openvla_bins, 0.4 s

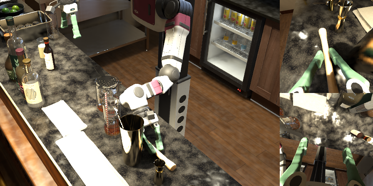R -282 -255 1379, 0 80 60, -59 -48 65, 100. L 57 199 1210, 36 92 -13, -80 23 -55, 16. Camera 904, 0 -80 -59

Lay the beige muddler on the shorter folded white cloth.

128 128 128 128 128 128 255 129 115 119 127 129 128 1
